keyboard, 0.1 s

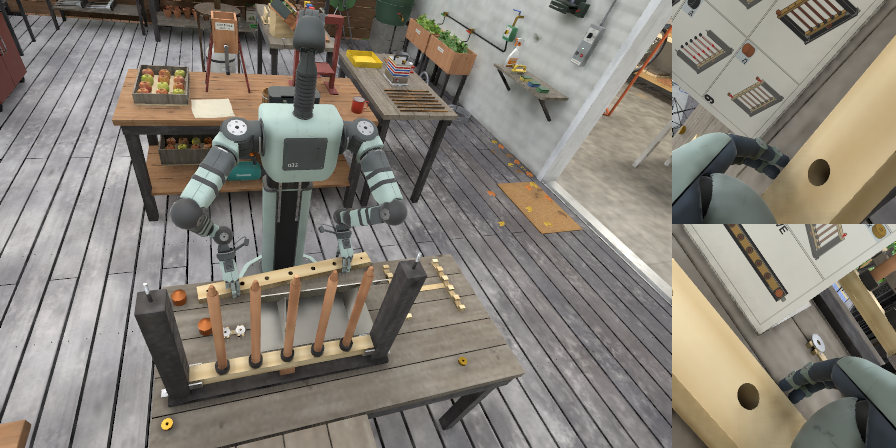R -217 1146 827, 0 100 0, 38 0 -92, 74, tips 12 -4 105, 20 83 105, 5 83 105, -8 34 55. L 193 1147 991, 0 100 0, -37 0 93, 74, tips 13 4 105, 20 -83 105, 5 -83 105, -8 -33 55. Base. Camera 1814, 10 68 73, 99 -15 0

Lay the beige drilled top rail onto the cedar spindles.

R> f2 L> f2
